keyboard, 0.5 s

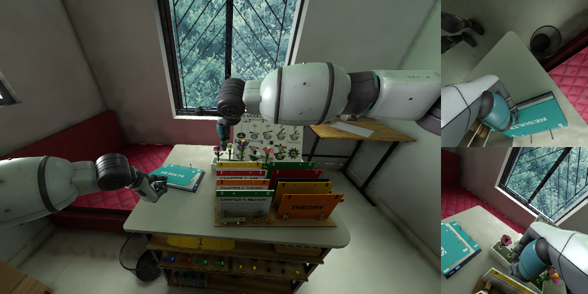R 15 327 541, 0 100 0, 1 0 100, 0, tips 21 43 153, 24 73 155, 9 55 93. L -251 478 477, 28 36 89, -15 -90 41, 0, tips 21 -50 153, 25 -65 155, 9 -56 78. Base. Head 0 32. Camera 572, 0 53 85, 100 0 0

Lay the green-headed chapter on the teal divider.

R> f27 x1 L> f4
